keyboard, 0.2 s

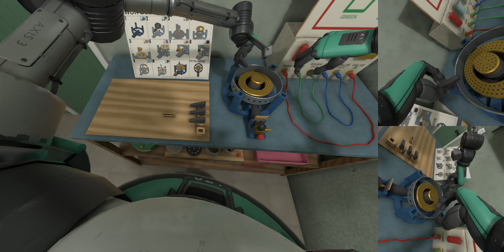R 372 288 351, 11 94 33, -88 -6 46, 19, tips 15 30 124, 24 64 125, 6 64 125, -10 40 66, -21 39 60. L 205 345 510, -7 95 29, -73 14 -66, 7, tips 15 -36 125, 24 -57 126, 7 -58 125, -10 -43 56, -22 -42 51. Base. Head 14 57. Camera 511, -2 89 46, 100 2 0

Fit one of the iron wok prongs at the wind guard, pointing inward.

L> x7
